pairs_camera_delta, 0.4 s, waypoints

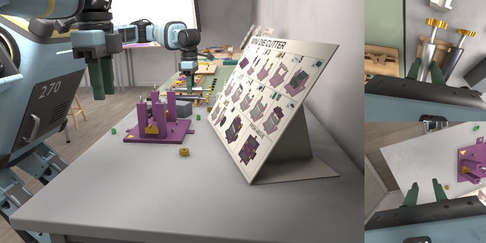R -161 -63 580, 4 94 33, 18 -33 93, 37. L 35 -136 1180, 4 94 33, -26 33 -91, 28. Base. Camera 311, -4 -94 -33

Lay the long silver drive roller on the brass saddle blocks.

R: position x=-1 y=+0 z=+0 | L: position x=-19 y=-82 z=-83 rotation rx=-0.9 ry=-13.1 rz=-4.9 grip=-12 | base forward=+0 left=+0 turn_left=+0.0
